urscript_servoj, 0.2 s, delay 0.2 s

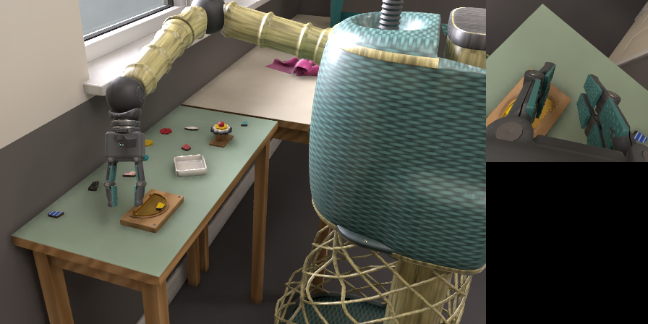R joints 101 4 80 101 111 50 -24, 534 358 78, -20 47 -86, 92 39 1, 44. Torso joints 523. Camera -25 1136 680, 30 -82 -48, -94 -35 2
servoj([1.7667, 0.0732, 1.3902, 1.7623, 1.9405, 0.8691, -0.4147])
rq_move(155)
set_torso([0.523])

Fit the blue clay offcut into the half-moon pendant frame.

servoj([1.7909, 0.1112, 1.3245, 1.7796, 1.8175, 0.6313, -0.1327])
